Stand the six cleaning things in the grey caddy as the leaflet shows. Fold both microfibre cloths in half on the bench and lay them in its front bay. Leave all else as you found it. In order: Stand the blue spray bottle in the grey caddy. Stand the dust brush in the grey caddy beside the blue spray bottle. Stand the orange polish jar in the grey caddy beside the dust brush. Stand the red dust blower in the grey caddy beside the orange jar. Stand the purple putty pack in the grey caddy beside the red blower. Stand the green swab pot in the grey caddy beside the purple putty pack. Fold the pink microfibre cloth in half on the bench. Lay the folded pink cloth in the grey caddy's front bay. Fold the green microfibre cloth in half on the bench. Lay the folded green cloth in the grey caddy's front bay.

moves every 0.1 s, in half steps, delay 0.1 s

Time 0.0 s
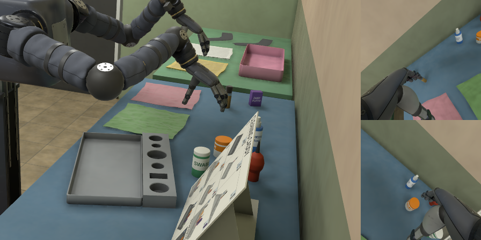C521 R530624606500600500599500487096t515488623i521606624m504606625r487607622l472604602e462592542 L519607705500600500401500513096t515512623i521394624m504394625r487393622l472396602e456609756

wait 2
Ri501500500r500489501l500498501
Ri502500500m501500500r500458494l502476507
Ri502500500m502500500r502437467l506446496
Rm502500500r503449447l507439468
Rr502477457l505461455
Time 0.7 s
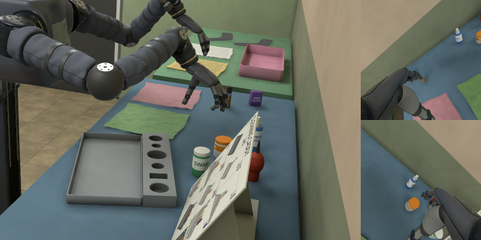C521 R530624606500600500599500487096t515488623i523605624m505606625r488563614l474577609e462592542 L519607705500600500401500513096t515512623i521394624m504394625r487393622l472396602e456609756

Rl501489465
Rr500500496l500500486
Rr500500498l500502495
Rr500500498l500501497 B505500500
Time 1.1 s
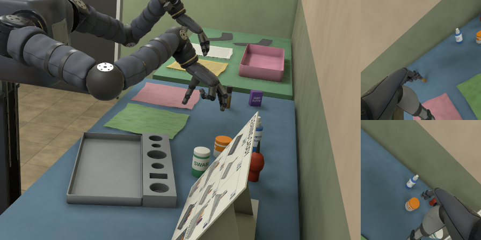C521 R530624606500600500599500487096t515488623i523606624m506606625r490540571l478538563e462592542 L519607705500600500401500513096t515512623i521394624m504394625r487393622l472396602e456609756

Rr500500498 B519500500
Rr500500498l501500498 B534500500
Rr500500498 B543500500
B541500500
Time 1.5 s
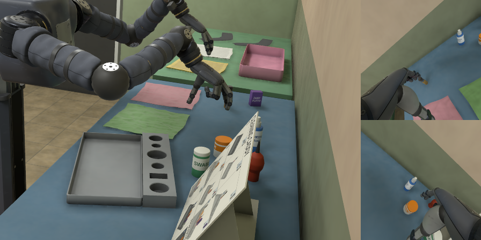C521 R536623605501600500599499487096t515488623i523606624m506606625r490540568l478539560e469592541 L525606704501600500401501513096t515512623i521394624m504394625r487393622l472396602e463609755

Rr500501499 B531500500
Rr500501499 B514500500
hold
hold
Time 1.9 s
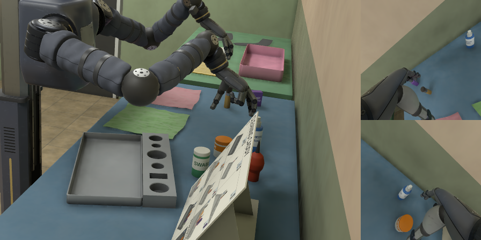C521 R553625603499600500599501487096t515488623i523606624m506606625r490540567l479539560e482592540 L542608702499600500401499513096t515512623i521394624m504394625r487393622l472396602e476609753

hold
hold
hold
hold
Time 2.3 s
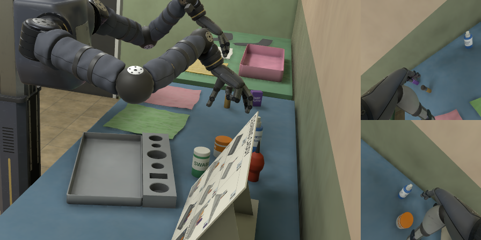C521 R550623603500600500599500487096t515488623i523606624m506606625r490540566l479539560e482592540 L538606702500600500401500513096t515512623i521394624m504394625r487393622l472396602e475609753

hold
hold
hold
R516498505500496500500t500504501i500493501m500496500
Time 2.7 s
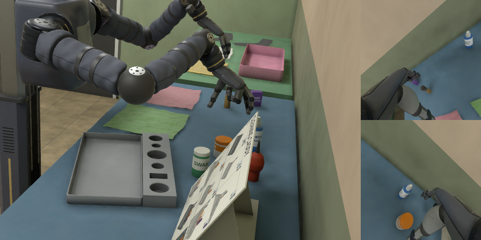C521 R550623603500600500599500487096t515488623i523606624m506606625r490540566l479539560e482592540 L539607702500600500401500513096t515512623i521394624m504394625r487393622l472396602e476609753

R531490513500492500500t500512501i500485501m500488500
R551478523500488500500i501486501m500488500
R570472531500482500500t500513500i501489500m500488500
R582470536500478500500t500505500i500496500m500495500
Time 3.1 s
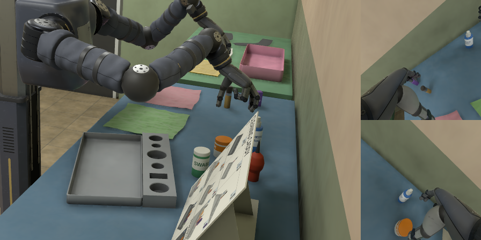C521 R556621606500600500600500492081t515498624i523592626m506596625r490540566l479539560e485591544 L539607702500600500401500513096t515512623i521394624m504394625r487393622l472396602e476609753

R582474536500480500500t500506500i500497500m500495500
R565494528501484498500t500503500i499500500m500499500
R543516520500488497500t500511500i500496500m500496500r500500498l500500499
R524528509500494497500t500502500i500499500r500500499l500499500
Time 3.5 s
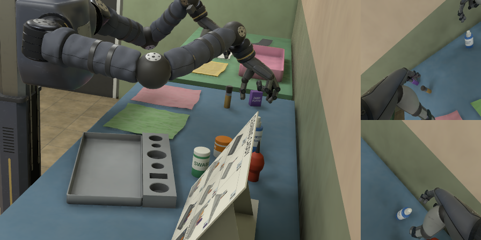C521 R573617613499600500600501507068t515505624i524587626m506590625r490540566l479539560e491587558 L539607702500600500401500513096t515512623i521394624m504394625r487393622l472396602e476609753

R509526502t500508500i500496500m500495500r500500499l500500499
R501520498t500497500i500501500m500499500r500500501l500500501
R500514500t500497500
R500508500
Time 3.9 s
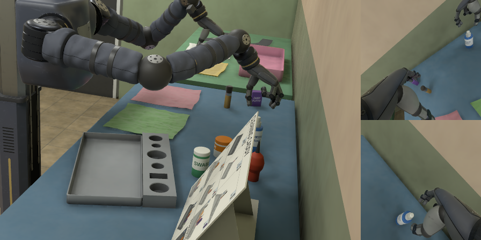C521 R576622614500600500600500510058t515512624i523584626m506585625r490540565l479539559e491589560 L539607702500600500401500513096t515512623i521394624m504394625r487393622l472396602e476609753

hold
hold
hold
R500516500
R500534500e497514497
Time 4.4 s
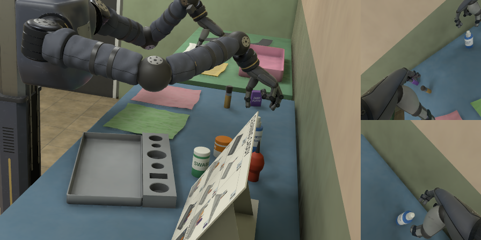C521 R576623614500600500600500509063t515508624i524586626m506586625r490540566l479539560e491590560 L539607702500600500401500513096t515512623i521394624m504394625r487393622l472396602e476609753

R500554500e497520497
R500564500
R500568500
R500562500t500504500i500497500m500496500
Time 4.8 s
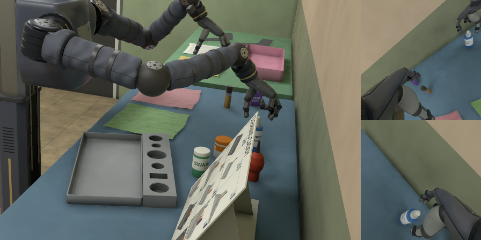C521 R576634614500600500600500509063t515508624i524586626m506586625r490540566l479539560e490594560 L539607702500600500401500513096t515512623i521394624m504394625r487393622l472396602e476609753

R500548500t500512500i500489500m500488500
R500530500t500512500i500489500m500488500
R500514500t500511500i500488500m500488500
Rt500501500i500499500m500499500
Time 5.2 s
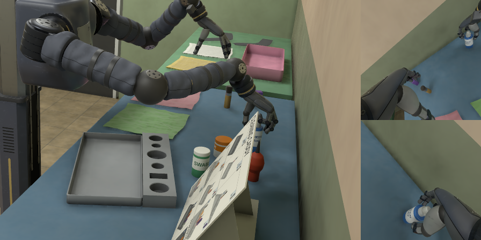C521 R576644614500600500600500509045t515517624i524577626m506577625r490540566l479539560e489600561 L539607702500600500401500513096t515512623i521394624m504394625r487393622l472396602e476609753

Rt500506499i500497499m500497499r500500498l500500498
Rt501510498i500496499m500496498r500500497l501500497
Rt501511498i499494499m500493498r500500497
Ri499495499r500500497l501501497
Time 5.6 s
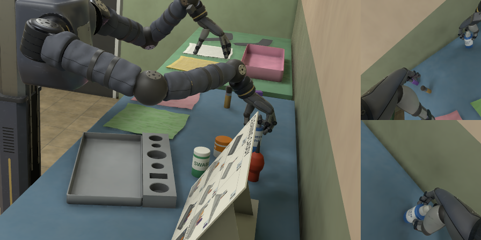C521 R576645614500600500600500509035t515522624i524572625m506573625r490540565l479539558e489600561 L539607702500600500401500513096t515512623i521394624m504394625r487393622l472396602e476609753

R500496500t500509498i499495499m500494499r500500497
R500484500t500510498r500500497l500500498
R494468501500498500500r500500497l500500498
R475454505500490500500l500500498
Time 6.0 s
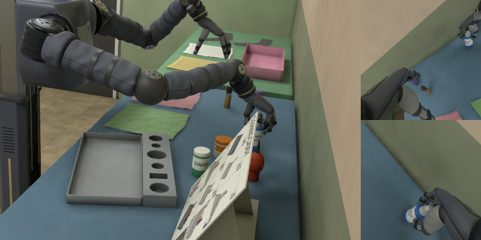C521 R576644614500600500600500509033t515523624i523571625m506571625r490540561l479540555e490599561 L539607702500600500401500513096t515512623i521394624m504394625r487393622l472396602e476609753

R453448510500482500500r500501497l500501498
R430458515500472500500e485486449
R418472518502466501500
R410482519502464501500r500501498l500501498
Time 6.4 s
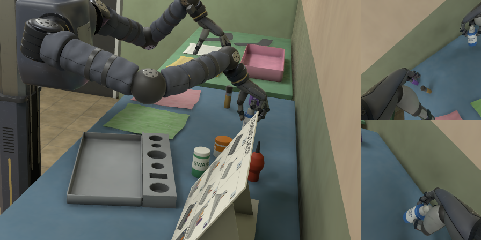C521 R567634617500600500598500522033t515523624i523571625m506571625r490541558l478541553e488596553 L539607702500600500401500513096t515512623i521394624m504394625r487393622l472396602e476609753

R408484518502464501500
R409484511499464502500
R406486501499464502500r499502499
R403486493502466501500e465496445
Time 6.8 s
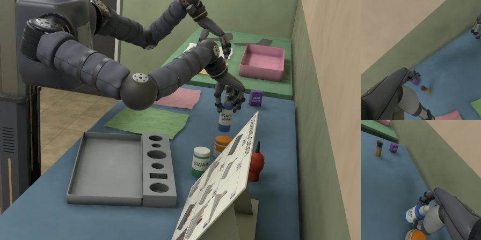C521 R548631620501600500588500547033t515523624i523571625m506571625r490542556l478542551e482597542 L539607702500600500401500513096t515512623i521394624m504394625r487393622l472396602e476609753

R402484484502466501500
R402484474500464503500
R403486467500464503500
R404486463500466503500
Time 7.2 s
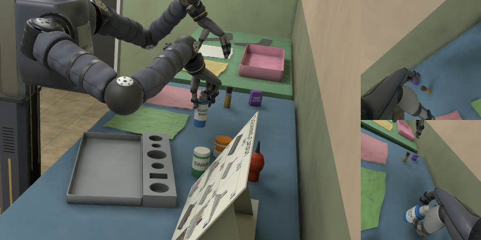C521 R527627617501600500573500568033t515523624i523571625m506571625r490543556l478542551e474597530 L539607702500600500401500513096t515512623i521394624m504394625r487393622l472396602e476609753

R405486458499466502500
R407486455500468500500
R413490457502470501500
R431508467500476503500
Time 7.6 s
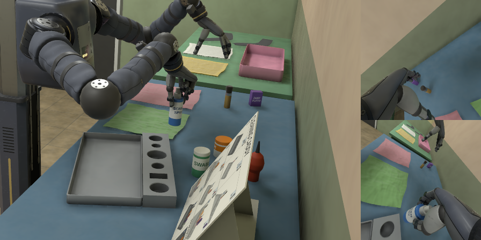C521 R506624608501600500554500584033t515523624i523571625m506571625r490543556l478542551e461596517 L539607702500600500401500513096t515512623i521394624m504394625r487393622l472396602e476609753

R454526478500484503500
R476534488500490503500
R493530496
R498520499
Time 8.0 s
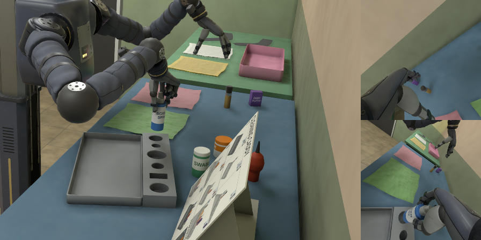C521 R495628602500600500543500590033t515523624i523571625m506571625r490543556l478542551e451596511 L539607702500600500401500513096t515512623i521394624m504394625r487393622l472396602e476609753

R500512500
R500506500
R500504500
hold
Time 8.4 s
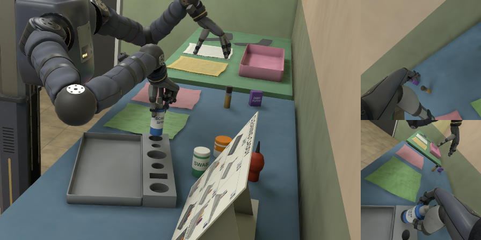C521 R495632602499600500542500591033t515523624i523571625m506571625r490543556l478542551e450598511 L539607702500600500401500513096t515512623i521394624m504394625r487393622l472396602e476609753

hold
hold
R497506503501500496500
R493516505501500493500
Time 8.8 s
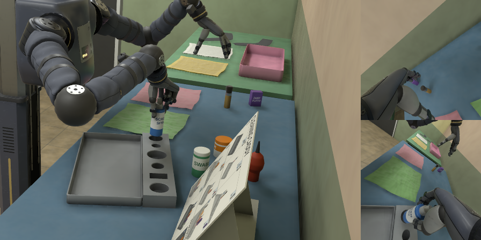C521 R495632602500600500542500591033t515523624i523571625m506571625r490543556l478542551e450598511 L539607702500600500401500513096t515512623i521394624m504394625r487393622l472396602e476609753

R493520505502500494500
R496520502
R498522499
R500526500e497504500
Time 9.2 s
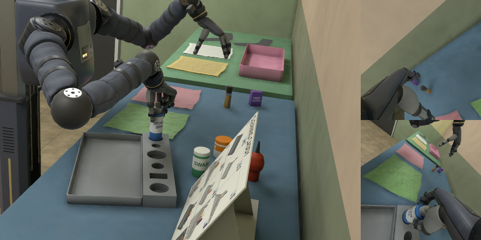C521 R494637603503600501542497591033t515523624i523571625m506571625r490543556l478542551e448600510 L539607702500600500401500513096t515512623i521394624m504394625r487393622l472396602e476609753

R500524500
R500520500
R500512500
hold
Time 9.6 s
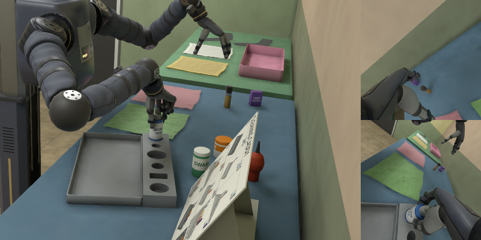C521 R494642603503600501542498591033t515523624i523571625m506571625r490543556l478542551e447601510 L539607702500600500401500513096t515512623i521394624m504394625r487393622l472396602e476609753

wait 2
Rt499509498i500496499m500494498 Lr500502500
Li501500500m501500500r500520501l501508504
Li502500500m502500500r501551487l503537506
Li502500500r502562458l507561486
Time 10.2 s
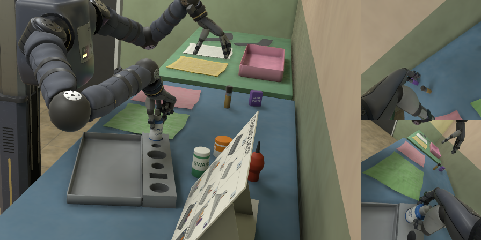C521 R495642603503600501542498591033t514523624i524571625m506571625r490543556l478542551e447601510 L539607702500600500401500513096t515512623i521394624m504394625r487399622l472397603e476609753

Lr502542447l506553460
Lr502515462l505527456
Lr501501486l501504474
Ll500500491
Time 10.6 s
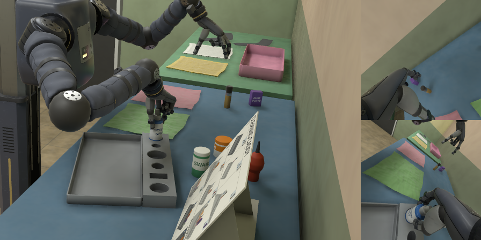C521 R495642603503600501542498591033t514523624i524571625m506571625r490543556l478542551e447601510 L539607702500600500401500513096t515512623i523394624m506394625r490460572l479462572e476609753

Rt501508499i500497500m500495499 L502500501t500496501i500507501m500504500r500500496l500499495
Rt500503500i500499500m500498500 L511506506500498500500t500488501i500515501m500512500
R500496500t500499500i500501500m500501500 L524516512500494500500i501514501m500512500
R500484500t500498500i500502500m500502500 L546532522500488500500t500487500i501511500m500512500l500500499
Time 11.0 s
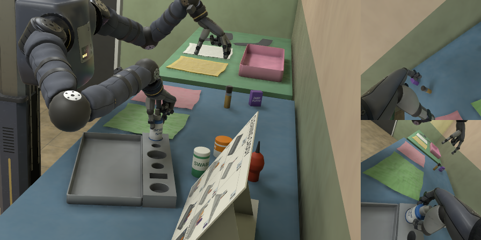C521 R494642603503600501542497591034t514522624i524571625m506572625r490543556l478542551e447601510 L540607703500600500401500512092t515507624i523403626m506399625r490460567l479461561e476609753

R500464500t500497500i500504500m500503500 L567542534500482500500t500488500i500511500m500512500
R500434500t500496500i500504500m500504500 L578550538500480500500t500487500i500511500m500512500
R504414498500502500500t500492500i500508500m500508500r500498504l500498504 L578554538501480498500t500494500i500504500m500510500
R525422485500508500500t501493500i500507500m500507500r500499504l500499503 L560558531501484498500t500495500i500503500m500505500
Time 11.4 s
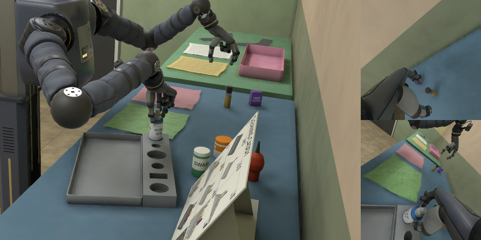C521 R494634603504600501542497591041t514519624i524575625m506575625r490543556l478542551e448598510 L553616709499600500400499501060t515491624i524418626m506415625r490460566l479461560e477612751

R552446468499514502500t501495500m500505500r500498507l501498506 L539560519500488497500t500501500i500501500m501500500
R576474454500518503500r500500504l501500503 L519550508t500492499i500506499m500503499l500500499
R590494447500522503500r500500504l500500503 L507534504t500498500i500501500m500502500l501500500
R597500442499526502500t500499500r500500502l500500502e512492505 L502520501t500491499i500504499m500505499l500500499
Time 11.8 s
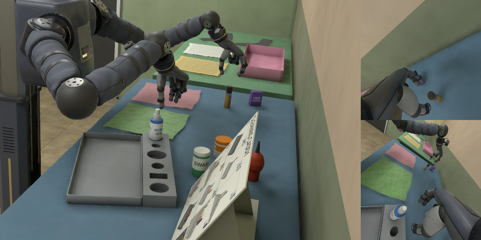C521 R505622597503600501550498586054t515512624i524582625m506582625r490541562l478540556e451594511 L562628714500600500400500492052t515487624i524422625m506419625r490460566l479461560e476616749

R597500442499526502500r500500502 L500512500t500501500i500498500m500500501l501500500
R597500442499526502500 L500506500m500499500
R595502441500526500500r500499501l501500501 L500504500
R592502444500524500500r500499501
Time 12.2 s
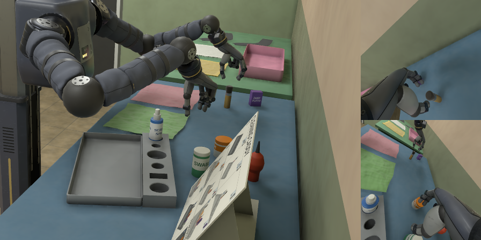C521 R525622585500600500566499575055t515512624i524582625m506582625r490541565l478540558e455593513 L563631714500600500400500492047t515483624i524422625m506422625r490460566l479461559e475617749

R587502447499524502500
R567500459497518500500r500500501
R543500476498512499500
R519500490
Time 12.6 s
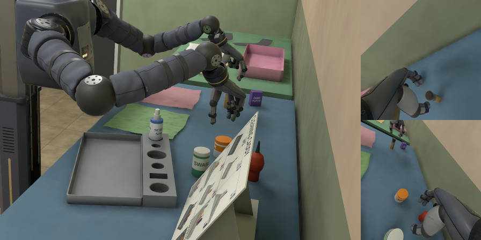C521 R544622574499600500577501563055t515511624i524582625m506582625r490540566l479540559e461593517 L563631714500600500400500492049t515485624i524421625m506421625r490460566l479461559e475617749

hold
hold
R500500500
L500502500
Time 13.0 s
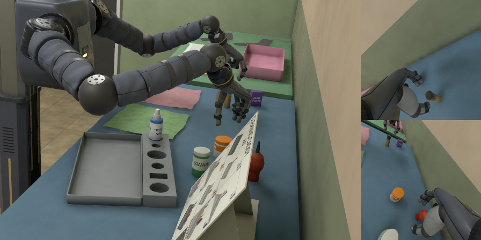C521 R546622572500600500579500561055t515511624i524582625m506582625r490540566l479540559e462593517 L563631714500600500400500492049t515485624i524421625m506421625r490460566l479461559e475617749

L500514500
L500530503
L500546503
L499560502
